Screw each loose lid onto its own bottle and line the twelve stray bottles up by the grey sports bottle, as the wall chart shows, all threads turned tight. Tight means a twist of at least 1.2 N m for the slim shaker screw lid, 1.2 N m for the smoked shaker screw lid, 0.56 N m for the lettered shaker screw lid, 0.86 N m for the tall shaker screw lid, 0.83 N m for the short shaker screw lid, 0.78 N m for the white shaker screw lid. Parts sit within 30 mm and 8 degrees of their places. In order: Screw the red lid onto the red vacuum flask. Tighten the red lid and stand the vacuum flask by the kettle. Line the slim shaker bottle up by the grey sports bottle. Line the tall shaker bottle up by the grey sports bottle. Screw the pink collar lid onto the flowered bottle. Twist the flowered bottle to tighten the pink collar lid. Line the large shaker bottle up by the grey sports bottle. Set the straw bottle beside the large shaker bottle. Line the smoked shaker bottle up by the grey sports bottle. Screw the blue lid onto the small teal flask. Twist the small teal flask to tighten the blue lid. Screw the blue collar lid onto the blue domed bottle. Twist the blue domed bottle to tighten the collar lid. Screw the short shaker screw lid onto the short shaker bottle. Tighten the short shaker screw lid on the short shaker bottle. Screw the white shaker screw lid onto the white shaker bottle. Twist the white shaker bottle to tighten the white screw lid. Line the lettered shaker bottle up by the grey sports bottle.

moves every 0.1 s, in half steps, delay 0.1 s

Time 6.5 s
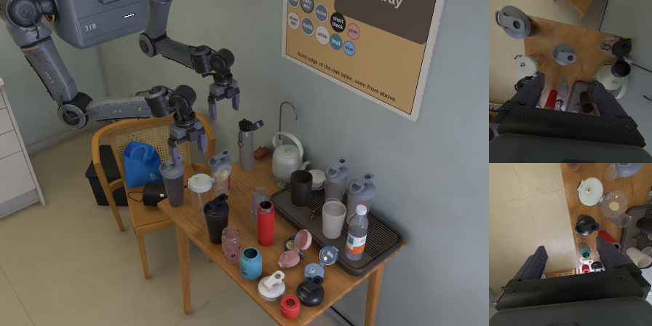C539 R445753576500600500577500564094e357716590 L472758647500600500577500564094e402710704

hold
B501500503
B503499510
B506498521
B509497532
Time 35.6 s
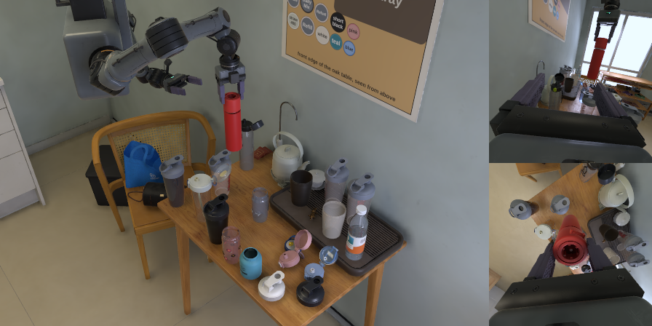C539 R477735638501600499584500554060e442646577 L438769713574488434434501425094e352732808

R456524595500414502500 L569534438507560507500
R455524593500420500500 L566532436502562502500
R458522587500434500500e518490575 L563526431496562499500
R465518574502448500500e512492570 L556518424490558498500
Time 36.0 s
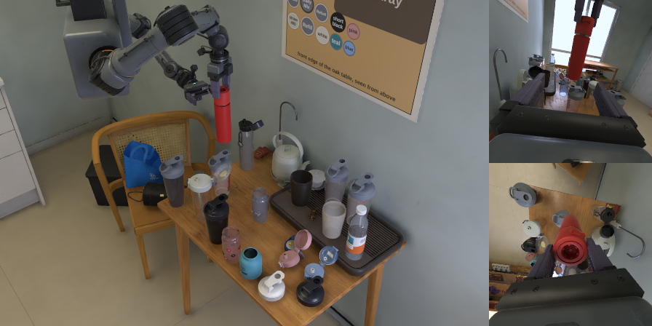C539 R466741659500600500535500593060e447644594 L453777699538492408408500462094e376741801

R477512553502466500500e509496549 L540504412488548498500
R485508532500482500500e504500529 L522494402488536498500
R493504515500492500500e501500515 L509490404492520498500
L503488415
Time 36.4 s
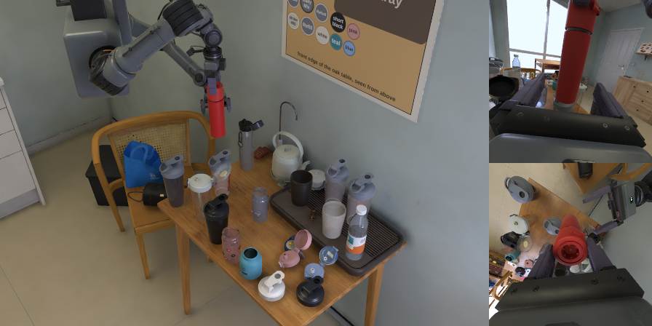C539 R461744669500600500513500599060e448643602 L461777679505482402400500494094e397747785

L502488429
L502490441
L502492460
L503494474
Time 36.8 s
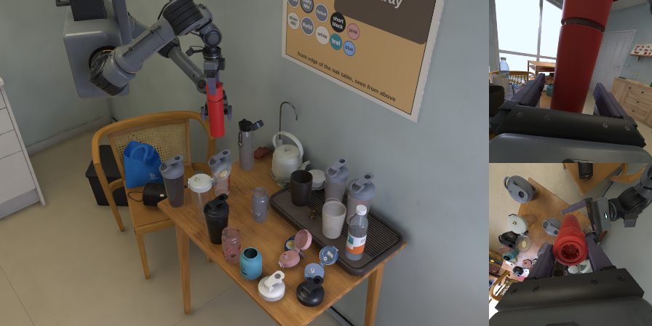C539 R461744670500600500513500599060e448643602 L462774664505482402400500495094e401750778

L500498488
L501500496
hold
hold
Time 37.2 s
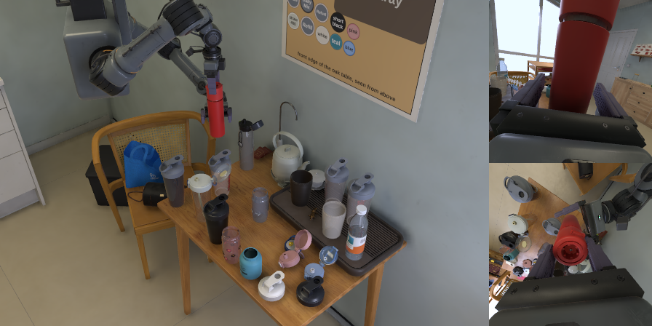C539 R461744670500600500513500599060e448643601 L462774662505482402400500495094e402750778

L500500500500500500460
L500500500500500500460
L500500500500500500460
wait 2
L500500500500500500460
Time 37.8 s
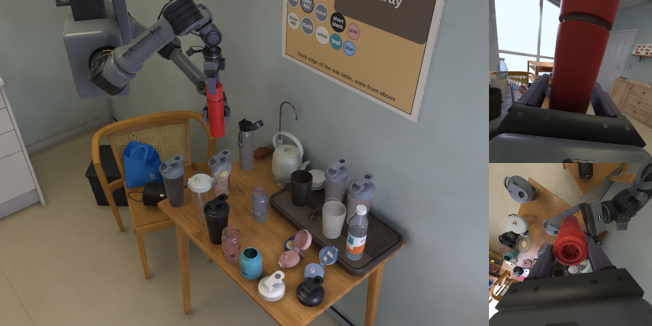C539 R461744670500600500513500599060e448643601 L462774662505482402400500495066e402750777

L500500502500500500460
L500500500500500500490
R500498500500510500500 L502500500500498500490
R500498500500528500500 L502500500500496500490
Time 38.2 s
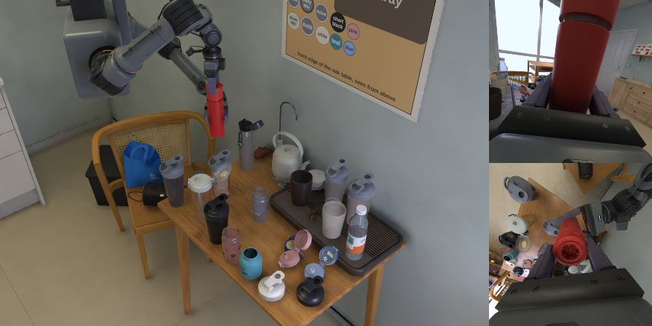C539 R461744670500600500514500599060e448643601 L462774662505482402400500495065e402750778

R500498500500550500500 L504500501500492500500
R500498500500574500500 L504500501500486500500
R500498500500590500500 L504500501500482500500
R500498500500594500500e509512498 L504500501500482500500
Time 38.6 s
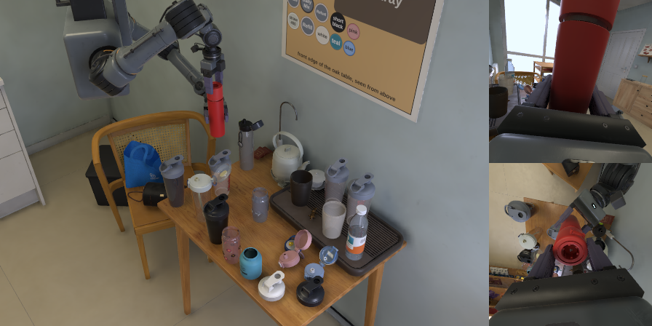C539 R461744670500600500563500578060e450647600 L463774662514482403401500485065e398752779

R502498500500594500500 L504500501500484500500
R502498500500594500500 L506500501500484500500
R500498500500594500500 L504500503500484500500
R500498500498594500500e506510499 L504498503500482500500
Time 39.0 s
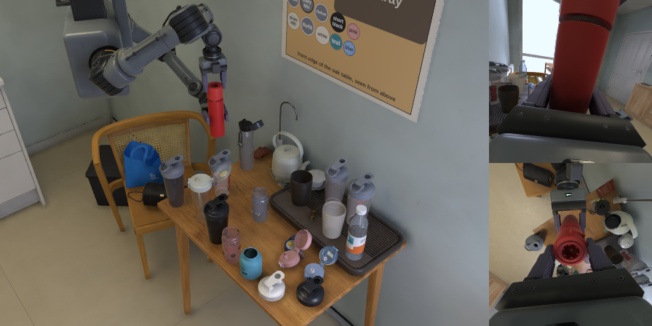C539 R462744670500600500597500526060e452649600 L464774662525482405403500475065e395754780

R502498500498594500500 L504500501500482500500
R500498498498594500500 L504500501500484500500
R500498498500596500500e507512497 L505500503500484500500
R502498500500594500500e500500498 L505500503500482500500
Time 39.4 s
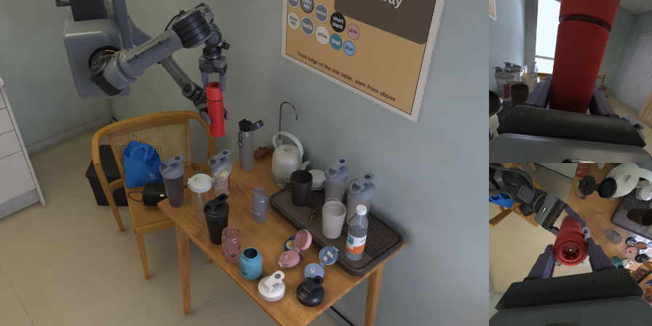C539 R462744670500600500585500448060e454653598 L465773663538483409408500461065e389757780

R500498500498594500500e495488503 L504500503500482500500
R500498500498594500500 L504498503500484500500
R500498498498594500500e503506496 L504498503500484500500
R500498498500594500500e498500498 L504500503500484500500
